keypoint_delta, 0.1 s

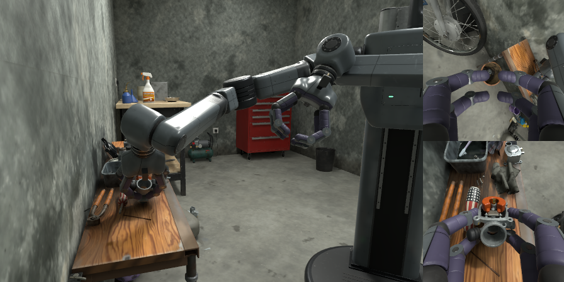R -201 288 781, -17 79 58, 96 0 28, 53, tips 23 -36 176, 22 36 176, -22 12 174, -22 -16 172. L 187 125 668, -51 81 -29, -86 -45 25, 14, tips 22 17 156, 22 -17 156, -22 -17 156, -22 17 156. Camera 337, 0 18 98, 100 0 0

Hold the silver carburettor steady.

R501495501513501503485501495t499522493i500469490m500480490r500512496 L500500500496498501504502499t500500499i500499500m500499500r500500500
